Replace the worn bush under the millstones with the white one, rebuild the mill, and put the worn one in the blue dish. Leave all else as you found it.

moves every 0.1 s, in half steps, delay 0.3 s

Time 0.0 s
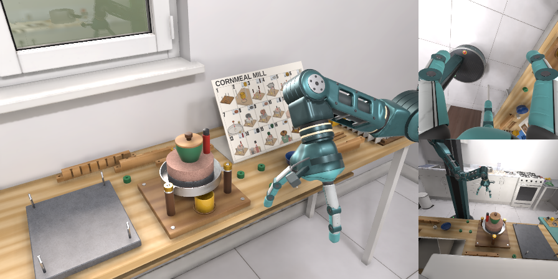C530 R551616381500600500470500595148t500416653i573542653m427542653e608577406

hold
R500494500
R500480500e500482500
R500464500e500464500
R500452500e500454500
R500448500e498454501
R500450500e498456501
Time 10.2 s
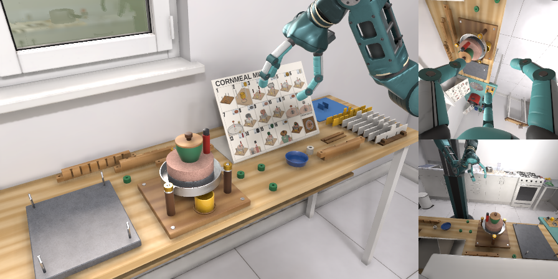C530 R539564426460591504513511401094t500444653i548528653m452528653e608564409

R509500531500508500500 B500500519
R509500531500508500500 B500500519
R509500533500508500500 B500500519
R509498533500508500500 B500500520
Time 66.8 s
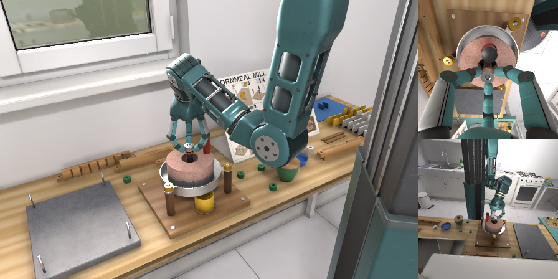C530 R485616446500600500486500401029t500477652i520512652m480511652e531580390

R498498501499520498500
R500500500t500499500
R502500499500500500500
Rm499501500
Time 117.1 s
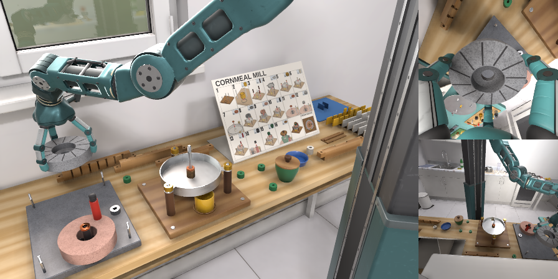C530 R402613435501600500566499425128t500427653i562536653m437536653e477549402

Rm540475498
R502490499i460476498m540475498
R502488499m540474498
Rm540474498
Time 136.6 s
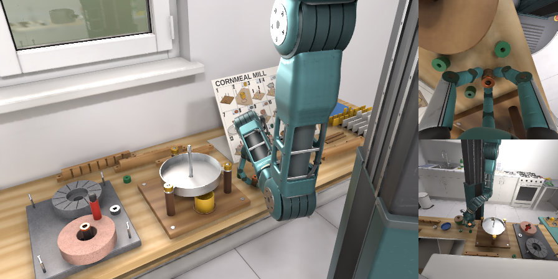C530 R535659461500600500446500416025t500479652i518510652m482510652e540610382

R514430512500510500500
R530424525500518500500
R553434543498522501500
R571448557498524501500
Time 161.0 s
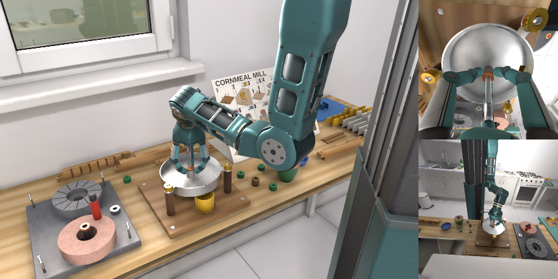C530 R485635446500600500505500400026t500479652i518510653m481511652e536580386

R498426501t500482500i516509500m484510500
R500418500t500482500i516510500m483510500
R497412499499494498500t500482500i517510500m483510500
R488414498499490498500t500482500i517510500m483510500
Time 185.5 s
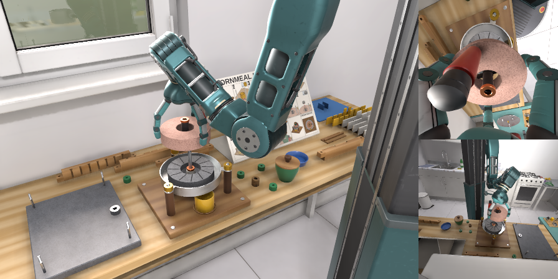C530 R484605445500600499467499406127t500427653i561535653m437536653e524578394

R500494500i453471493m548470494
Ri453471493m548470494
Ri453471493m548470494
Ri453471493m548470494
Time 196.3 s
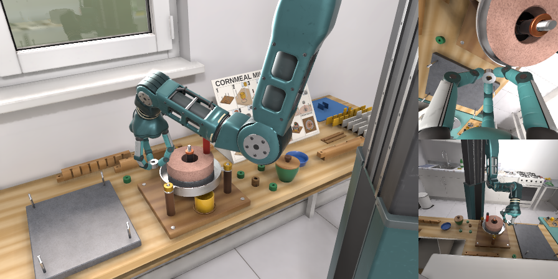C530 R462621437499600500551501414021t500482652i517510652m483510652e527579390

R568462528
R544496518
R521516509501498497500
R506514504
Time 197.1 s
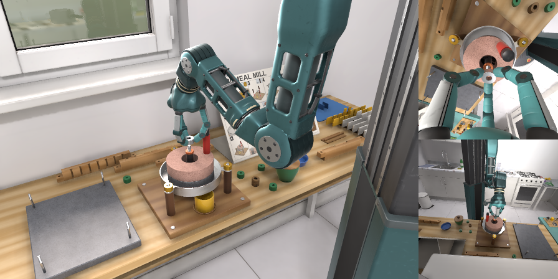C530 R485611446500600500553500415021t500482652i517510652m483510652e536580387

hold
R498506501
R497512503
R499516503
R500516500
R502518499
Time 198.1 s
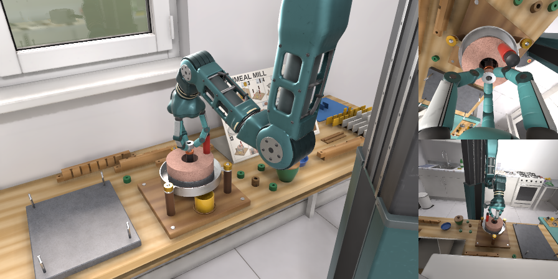C530 R484616446500600500553500415021t500482652i517510652m483510652e537580386

R500502500498544501500
R500502500498588501500
R500502500500606500500
R497502499500608500500
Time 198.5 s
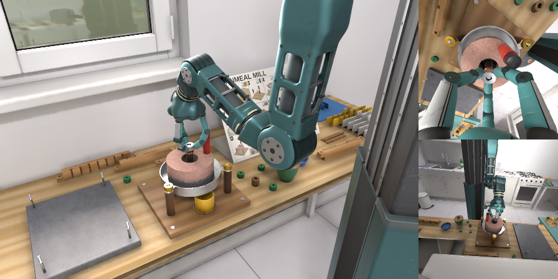C530 R484616446500600500553500415021t500482652i517510652m483510652e537580386

R497502499499608498500
R497502499499602498500
R497502499501564497500
R497502499502524499500
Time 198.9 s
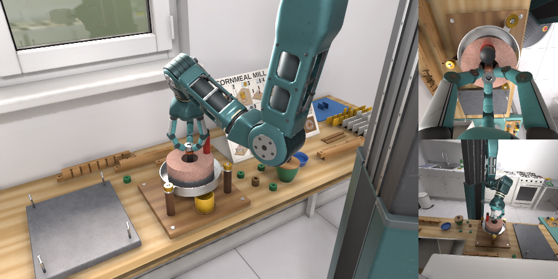C530 R485616446499600500486500401021t500482652i517510652m483510652e531580390

hold
Rm519491490
Rt500512495i485492493m515493493
R497500499t500504499i495497498m505497498
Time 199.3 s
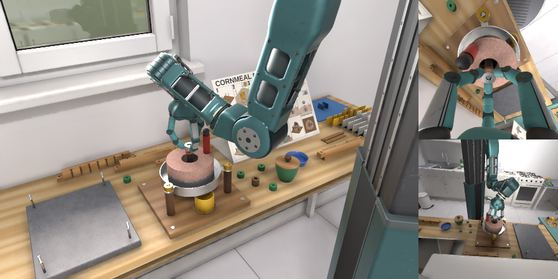C530 R485616446500600501441501419021t500482652i517510652m484509651e525578394

R497496499498502501500t500499500i501500500m499500500
Rt500499500
R497498499500496500500t500499499i501501499m499501499
R499500498500458500500t500499499i502501499m498501499
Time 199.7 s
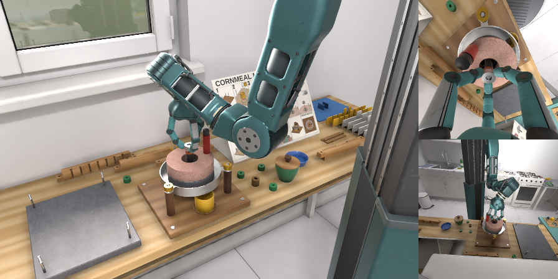C530 R485616446500600500440500420024t500481653i518510652m483510652e524578394

R499500498500418500500t500498499i502501500m497502500
R502500499500398500500i502501500m498501500
R502498499500394500500i501500500
R500498500501396502500t500499500i499500500
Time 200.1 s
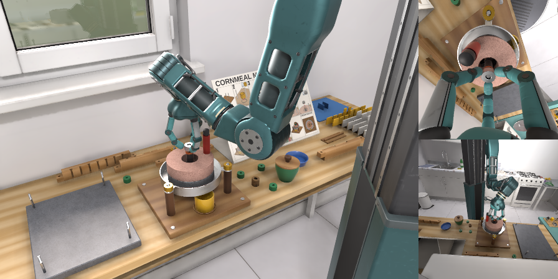C530 R484616446500600500459500409028t500478652i520511651m481511651e526579393

R501500502501402502500t500499500
R501500502503438501500i500500501m499501501
Rt500499500
hold
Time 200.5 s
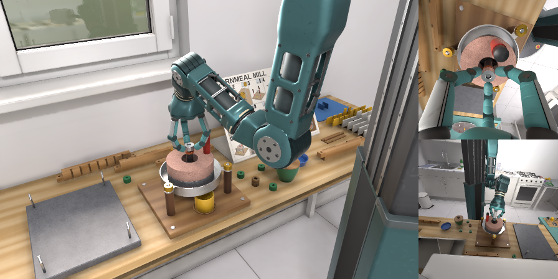C530 R484616446500600499543499409030t500477652i520512652m480512651e536580387

hold
hold
R500502500498498501500t500502500i498499500m502499500
Rt500504500i496497500m504498500
R500502500500498500500
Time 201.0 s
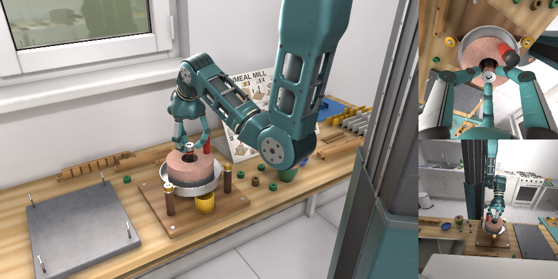C530 R484616446500600501551501414032t500476652i521512652m479512652e537580386

Rt500504500i499500500m504498500
R500500500500498500500t500504500m504498500
R500500500500504500500t500503499i494497497m504498498
R500502500499542498500t500508496i486492493m511494494
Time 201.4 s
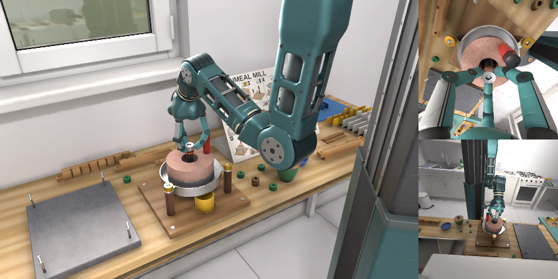C530 R484616446500600500552500415026t500479652i519511653m482510652e537580386

R502502499499584498500t500510495i483490492m514492492
R500500500500602500500t500511494m514492492
R500500500500606500500t500513494i484490491m516491491
R500498500500606500500t500514493i482489490m518490490
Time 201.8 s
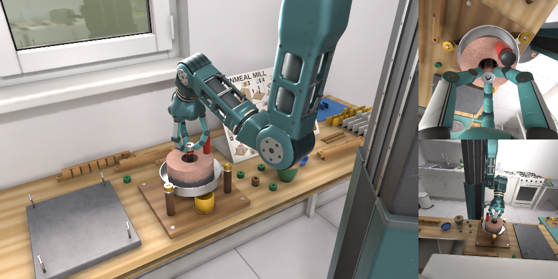C530 R484616446500600499533499406023t500480652i517510652m484510652e536580387

R500498500502600499500t500515493i481489489m518489489
R500498500502562499500
R500498500499522498500
Rt500512495i484491492m515491492
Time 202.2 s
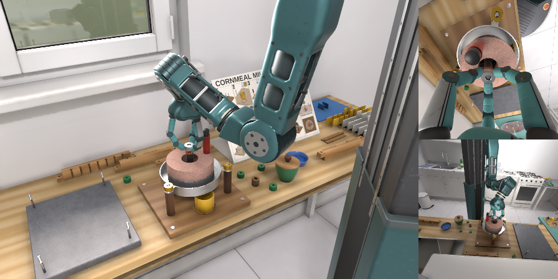C530 R485616446499600500457500410022t500481652i517510652m484509652e528579391

Rt500510496i487492494m512493494
Rt500507497i490494496m509494496
R499498498t500503499i496498499m503498499
R499498498500502500500t500500499i500500499m500500499
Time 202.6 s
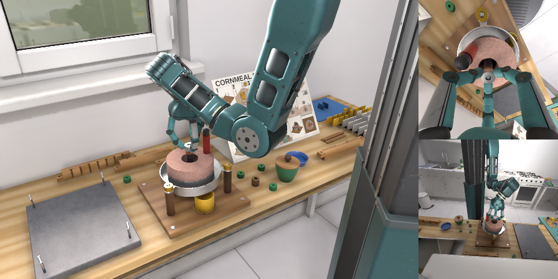C530 R484616446500600500441500419022t500480652i517510652m484510652e524578394

R500498500t500499499i501500499m499500499
R500498500500494500500t500499499i501501499m499501499
R500498500501458502500t500498500i502501500m498501500
R499500498500418500500
R502500499500398500500
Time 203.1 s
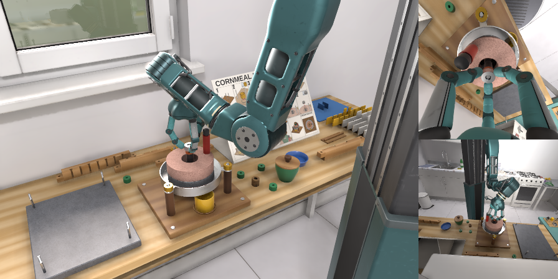C530 R484616446500600500441500419026t500478651i519511652m482510651e524578394

R502500499501394502500
R500500500501396502500t500499500i501501500m499501500
R500500500501402502500
R499500503501438502500t500499501m498501501
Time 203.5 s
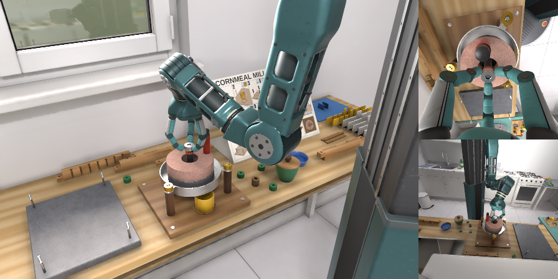C530 R484616446500600499507499400029t500477652i520511652m481511652e533580389

hold
hold
Rt500499500
hold
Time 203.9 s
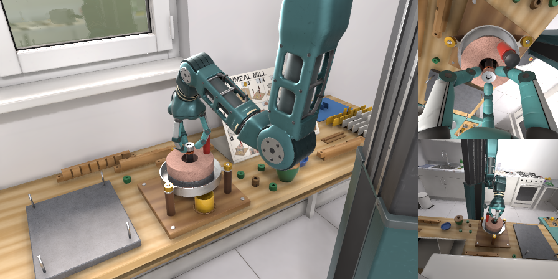C530 R484616446500600500551500414031t500476652i521512652m479512652e536580386

hold
R502500499500498500500t500505500i496498500m505497500
hold
R500500500500498500500t500505500i496498500
Rt500501500i501500500m505497500
R500500500500498500500t500506497i493496496m508496496
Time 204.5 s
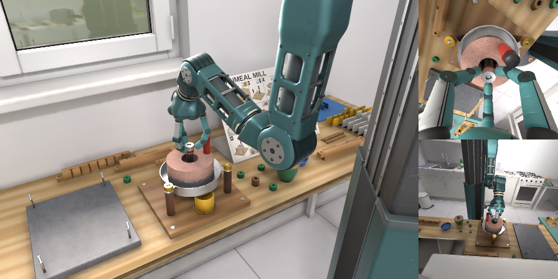C530 R484616446500600500552500414029t500477653i520511652m480511653e537580386

R500500500500504500500t500512494i485491492m515491491
R502500499500542500500
R502500499499584498500
R500498500499602498500t500512495i486492493m514492492
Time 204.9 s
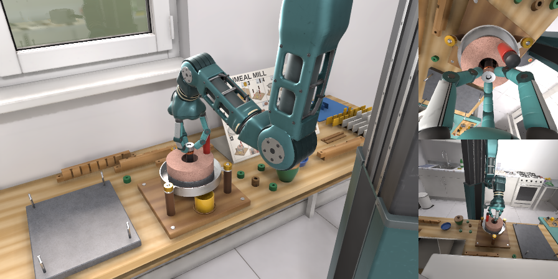C530 R484616446500600500552500415024t500480652i518511652m483510653e537580386

R500498500500606500500t500513494i484491492m516491491
R499498498502606499500t500515493i482489490m518489489
R499498498502600499500m519489489
R500498500500562500500
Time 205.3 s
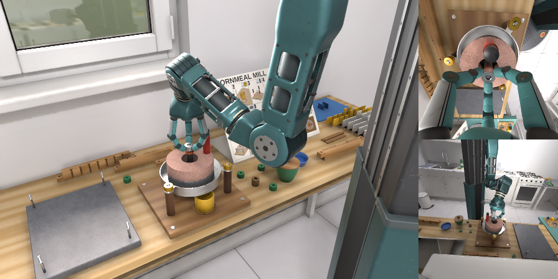C530 R484616446500600499495499400022t500480652i517510652m484509652e533580389

R500498500500522500500i482489490
hold
hold
R500498500498500501500t500512495i486492493m515491492
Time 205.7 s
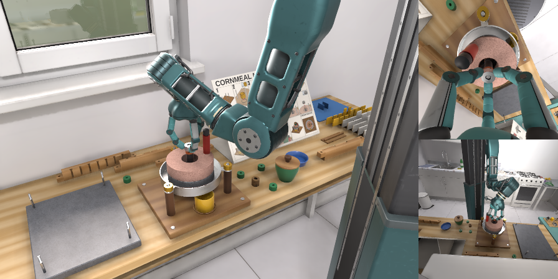C530 R484616446500600500441500419022t500481652i517510652m484509652e525578394

R500498500498502501500t500504499i495497498m505497498
Rt500499500i501500500m499500500
R499498498500494500500t500499500m499501500
R501500497500458500500t500498499i501501499m499501499
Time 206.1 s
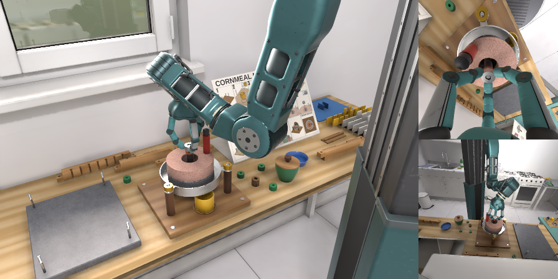C530 R484616446500600500440500420022t500480652i517510652m484509652e525578394

R501500497500418500500t500498499i501501499m498501499
R502500499500398500500i502501500m498501500
R500500500500394500500t500499500i501501500
R500500500501396502500m498501500
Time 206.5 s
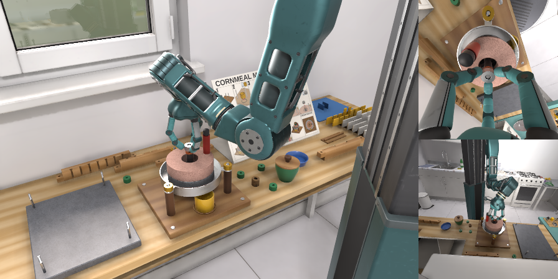C530 R484616446500600500459500409027t500478652i519511652m482510652e526579393

R501500502501402502500i501500500m498501500
R501500502503438501500t500499501i501501501
hold
hold
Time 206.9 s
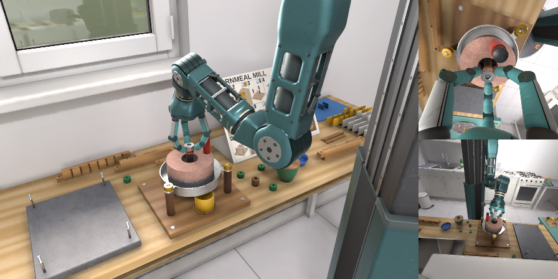C530 R485616446501600499542499409030t500476652i520512652m480512652e536580387

hold
R500500500498498501500t500503500i498499500m502499500
Rt500506500i496497500m504498500
R500500500500498500500
Rt500506500i496497500m504498500
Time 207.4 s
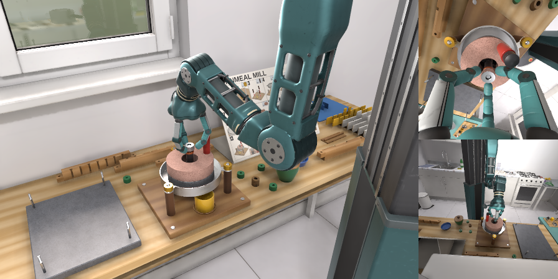C530 R484616446500600500551500414033t500475653i521512652m479512652e537580386

R499500498500498500500t500500499i500500499m504498500
R500500500500504500500t500507497i492495496m506496497
R502500499500542500500t500513494i484491492m513492493
R500500500500584500500t500516493i481489490m516491490
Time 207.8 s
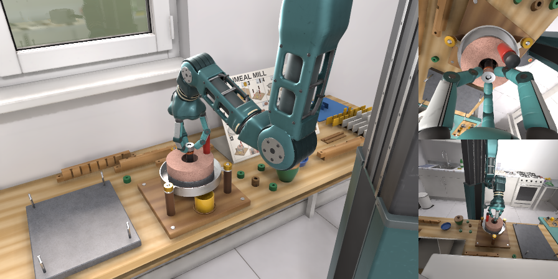C530 R484616446500600500552500415025t500480653i519511653m482511652e537580386

R500500500500604500500t500514494i485491492m514492492
R499500498500606500500t500515493i483490491m515491491
R499500498499606498500t500516492i482489490m517490490
R499498498499598498500t500517491i481489489m518489489
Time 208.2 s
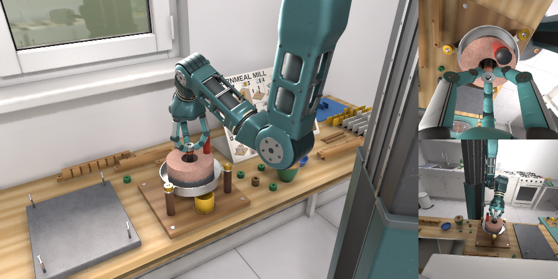C530 R485616446500600500514500401022t500481653i517510652m483510652e533580388

R499498498500562500500
R499498498500522500500t500517492
hold
R499498498500500500500
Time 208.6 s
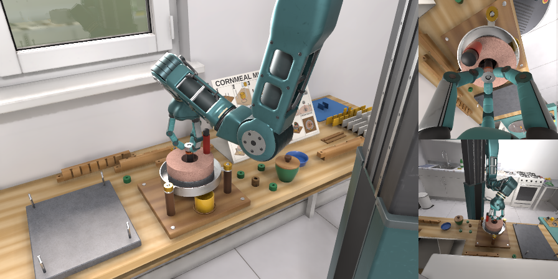C530 R484616446500600500444500417022t500481652i517510652m483510652e525578394

hold
hold
Rt500513494i485491492m514492492
R499498498500502500500t500504498i495497498m505497498
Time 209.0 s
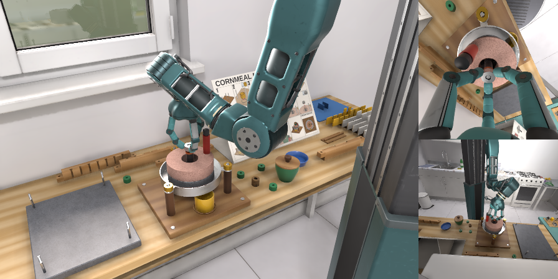C530 R485616446500600500441500420022t500481652i517510652m483510652e525578394

Rt500499500i501500500m499500500
R500500500500494500500t500499500m499501500
R500500500498458501500t500499500i501501500m498501500
R500500500498418501500t500498500i502501500m498501500
R502500499500398500500i502501500
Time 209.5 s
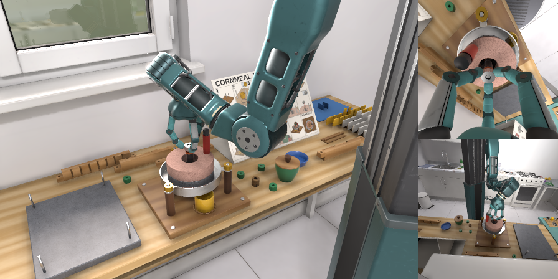C530 R484616446500600500440500420025t500479653i518511652m482510652e525578394

R502500499503394501500
R502500499501394502500t500498500
R500500500501402502500m499501500
R499498503503440501500
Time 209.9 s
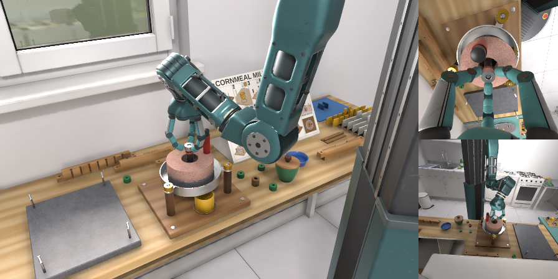C530 R484616446501600499487499401029t500477653i520512652m481511652e531580390

R501498502501478502500i501500500
R500500500
hold
hold
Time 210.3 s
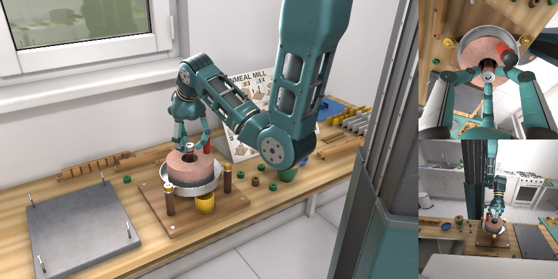C530 R484616446500600500550500413032t500475653i521512652m480512652e537580386

hold
Rt500506500i496497500m503498501
hold
R500500500500498500500t500506500i496497500m504498500
Rt500501500i499500500m505497500
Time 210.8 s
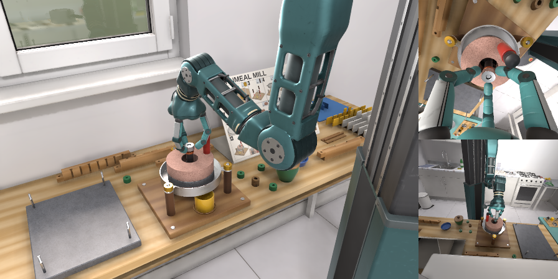C530 R484616446500600500551500414032t500475653i521512653m479512652e537580386

R502500499500498500500m505497499
R502500499500504500500t500506498i494497498m505497498
R500502500499542498500t500512495i487492494m511493494
R500502500499584498500t500515493i484491491m514492491
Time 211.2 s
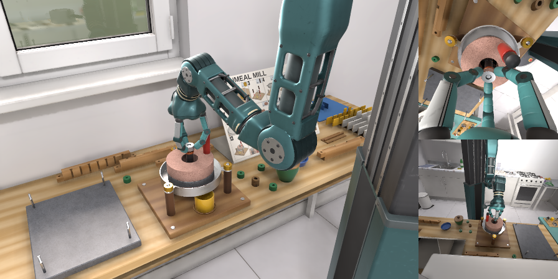C530 R484616446500600500552500415025t500480653i519511653m483510653e537580386

R500500500500602500500i484491491m515491491
R499500498500606500500t500516492i483490490m517490490
R499500498500606500500t500517492i481489489m519489489
R499498498499598498500t500518491m520488488
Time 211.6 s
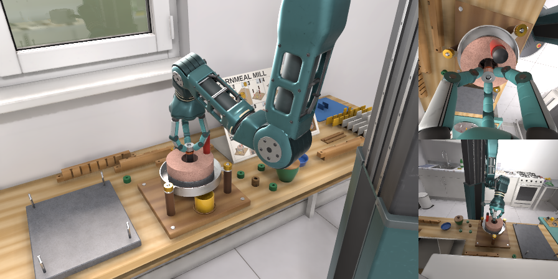C530 R485616446500600500504500400022t500481653i517510652m484509652e533580388

R499498498499562498500
Ri481488489
R499498498500504500500
hold
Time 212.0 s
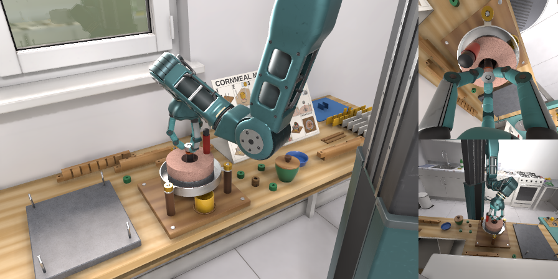C530 R484616446500600500444500417021t500481653i517510652m484509652e526579393

hold
Rt500513494i485491492m515491492
Rt500505498i495497498m505497498
R499500498500502500500t500499500i501500500m499500500
R499500498500496500500t500499500m499501500
R500500500500458500500t500498500i501501500m498501500
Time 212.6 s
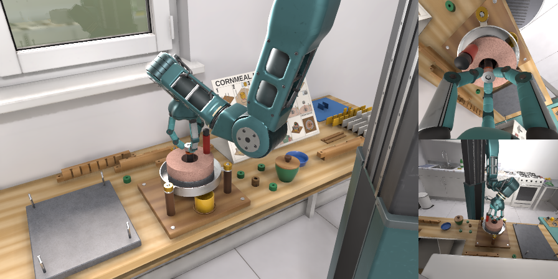C530 R484616446500600500441500420021t500481653i517510652m484509652e524578394

R502500499500418500500i502501500
R502500499500398500500t500497500i503502500m497502500
R502500499500394500500t500497499
R500500500501394502500i501501499
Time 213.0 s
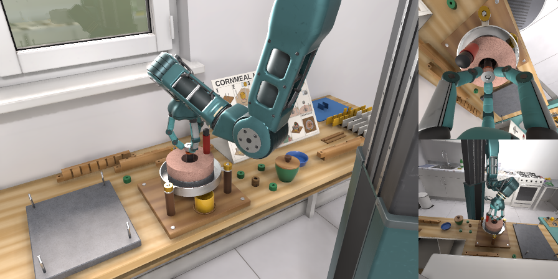C530 R484616446500600500459500409027t500478653i519511653m482510653e528579391

R498498501501402502500
R499498503501440502500i501500500
R501500502501478502500
hold
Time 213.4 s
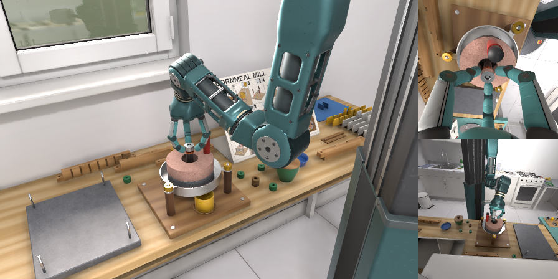C530 R485616446501600499526499403032t500475652i521512652m479512653e535580387

hold
Rt500502500i498499500m503498500
R500500500500500500500t500504500i496498500m505497500
R500500500500498500500t500504500
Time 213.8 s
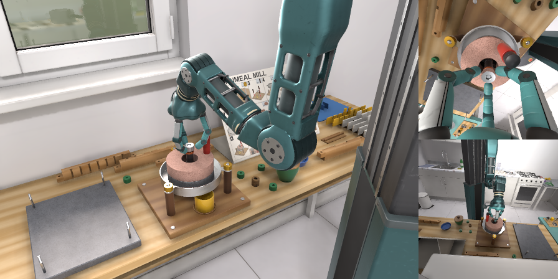C530 R484616446500600500551500414033t500475652i522512652m479512653e537580386

Rt500504500i496498500m505497500
R500500500500498500500t500504500i496498500m501500499
R500500500500504500500t500501500i499499500m502499499
R502500499500542500500t500506497i491495496m510494495
R500502500499584498500t500511495i485492492m516491492
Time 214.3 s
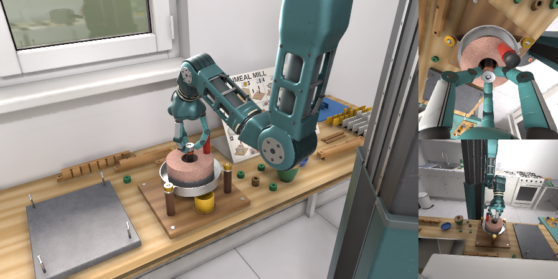C530 R484616446500600500552500415025t500479652i519511653m483510653e537580386

R500500500499602498500t500512494i485492492m517490491
R500500500500606500500t500513494i484491491m518490490
R500500500500608500500t500515493i483490490m520489488
R500498500500600500500t500515493i482490489m520488488
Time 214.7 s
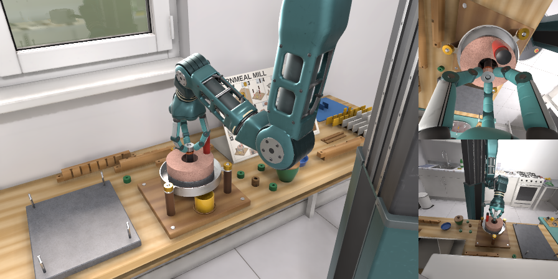C530 R485616446500600500514500401022t500480652i517510652m484509652e533580388

R500498500501562497500
Rm520488488
R500498500500502500500t500513494i485491492m517490490
Rt500510495i488493493m514491492
